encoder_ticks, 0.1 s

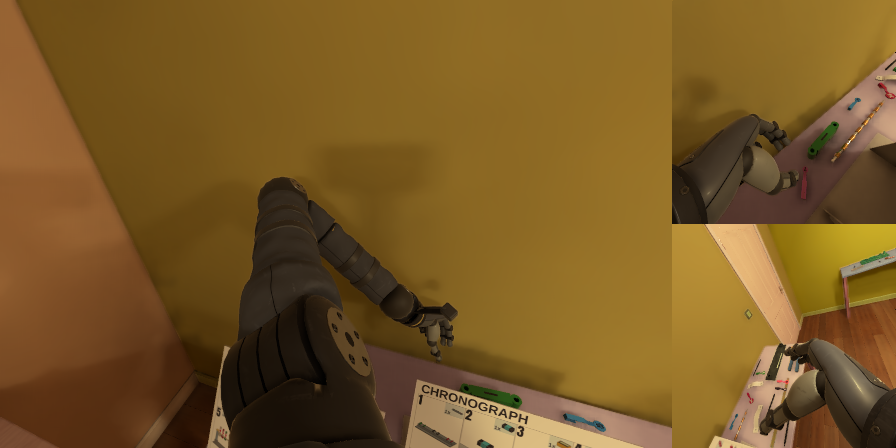R joints 28 54 21 122 73 -87 79, 498 -334 587, 40 76 -50, 86 -51 -8, 96, tips 15 -12 123, 21 106 124, 4 106 125, -13 107 122, -28 104 102. L joints 36 93 -80 117 11 -27 128, 416 426 197, 23 -40 -89, -78 -62 8, 39, tips 15 -20 125, 23 -74 126, 6 -74 126, -10 -40 66, -22 -39 60. Torso joints 834. Base. Head 77 32. Camera 70 88 807, 19 83 -52, 98 -22 0
2368,2657,2284,3431,2873,1057,2947,96,15,-12,123,21,106,124,4,106,125,-13,107,122,-28,104,102,2452,3110,1141,3378,2176,1743,3501,39,15,-20,125,23,-74,126,6,-74,126,-10,-40,66,-22,-39,60,834,0,0,2048,2927,2407

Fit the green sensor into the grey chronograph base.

2368,2657,2284,3431,2873,1057,2947,96,15,-12,123,21,106,124,4,106,125,-13,107,122,-28,104,102,2456,3038,1143,3351,2188,1645,3572,39,15,-20,125,23,-74,126,6,-74,126,-10,-40,67,-21,-38,59,834,0,0,2048,2926,2407
